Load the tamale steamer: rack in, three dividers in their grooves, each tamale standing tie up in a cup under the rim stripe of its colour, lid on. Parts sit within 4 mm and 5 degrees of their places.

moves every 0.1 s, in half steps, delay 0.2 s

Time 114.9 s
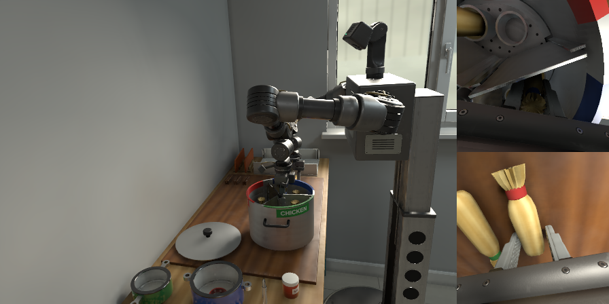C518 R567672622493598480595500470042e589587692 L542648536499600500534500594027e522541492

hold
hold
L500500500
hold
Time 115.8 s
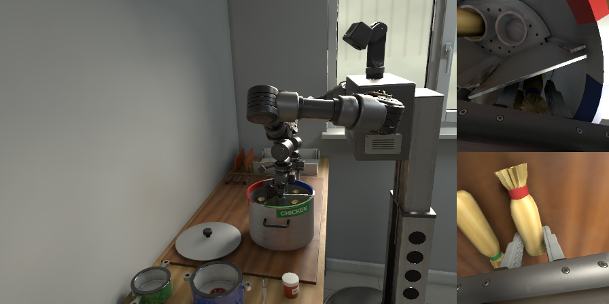C518 R567672622493598480595500470032e589587692 L541648536499600500534500594041e522541492

R500484500 L500486500
R499464498500496500500 L500468500
R498446497501492502500 L500450500
R495436496498476505500 L502432499
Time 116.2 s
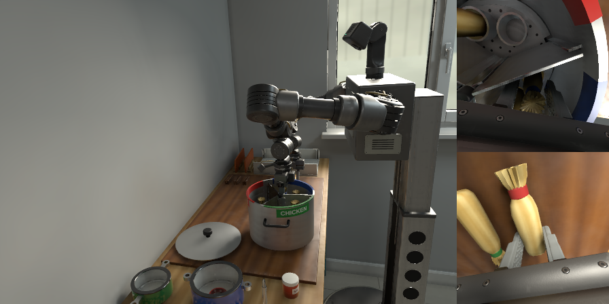C518 R566668622493598480596500470032e588584692 L541645536499600500534500594041e522539491

R491438492497456511500 L502424499
R484444488495436516500 L501420506
R480454486494422522500 L500424516503498498512e524436486
R476458486494416526500 L499432535511498496500
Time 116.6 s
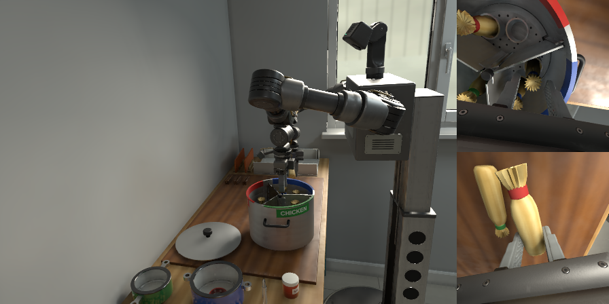C518 R565656621493597476600507500032e587576694 L541630536499600500534500594041e526526488

R475458484493414529500 L499442556520496495500
R477456483494416531500e505472509 L496448571526496492500
R477456483495416532500 L497452580527496491500
R478458485496418534500 L496454583528496493500
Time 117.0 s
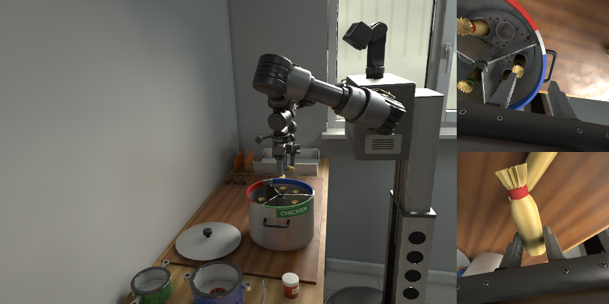C518 R560648618491594468583525550032e588573695 L541618545501599510531490594053e529519485

R479458484496418537500 L497454584530496492500
R479458484497418539500 L497452584529496490500e497506495
R478456485497420539500 L499452583529496490500e497506499
R478456485496422541500 L498452582530494492500e495510503
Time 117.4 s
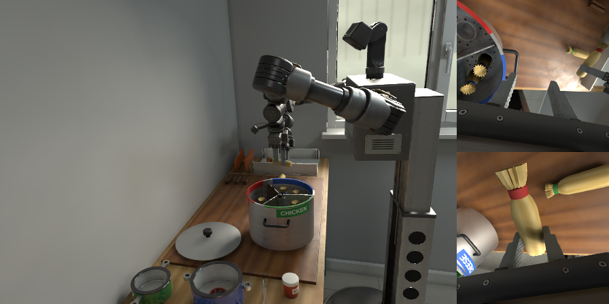C518 R555638614489590458523543587032e589568697 L541607565507594533527466590053e529520483

R478458485497422543500 L496452583529494490500e491516505
R478456485499424547500 L497452580529496490500e491520508
R478456485498424549500 L498456574527498491500e492520509
R479458484498426549500 L498468554519498494500
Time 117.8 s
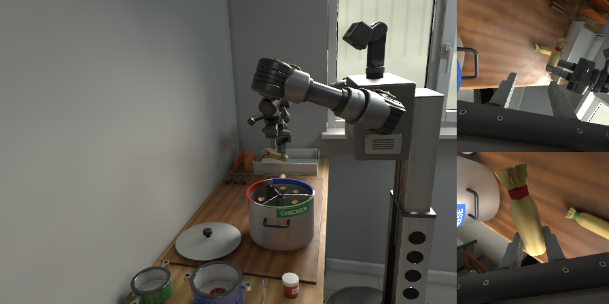C518 R550628611488586450459541581032e590564698 L540596582512584552521446582053e527523485

R479456484498426549500 L499478535513498495500
R479458484500430548500 L500490516
R480462486499436547500
R487472489500454537500
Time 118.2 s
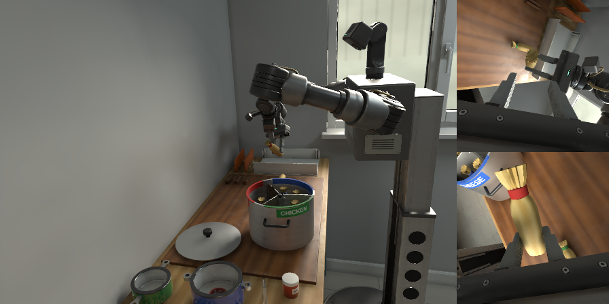C518 R546619608487581442413518546032e590562698 L540591591514578561517437576053e526525486

R492482493499472523500
R496490498500486512500
hold
L500498500
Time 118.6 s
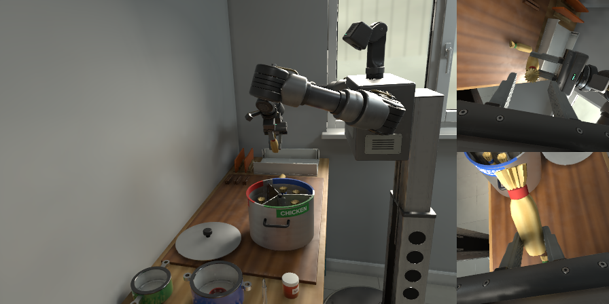C518 R543615606486578439403500523032e590561698 L540592591514578561517437576053e526525486

hold
hold
hold
L501504502
L501510506503500501500
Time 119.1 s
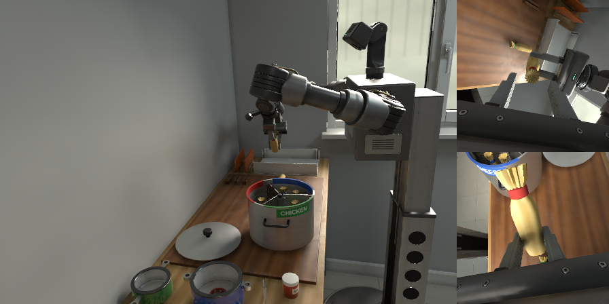C518 R543615606486578439403500523032e590561698 L540591591514578561517437576053e526525486

L504522516
L507532524
L507542533
R500500500 L508548539
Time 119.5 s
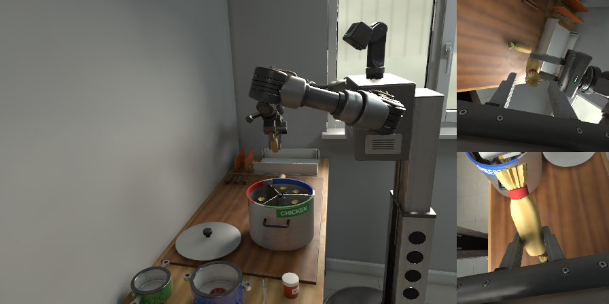C518 R543615606486578439403500523032e590561698 L540595593514577562518437575053e526527488

L510548538
L509540532
L505526520
L503514510
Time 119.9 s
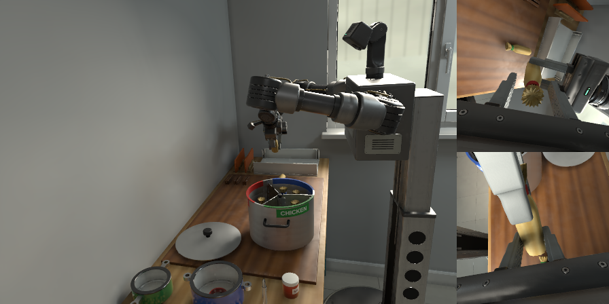C518 R543615606486578439403500523032e590561698 L542605601514577562518437575053e523535499

L502506503
L501502502
hold
L500500500500498500471
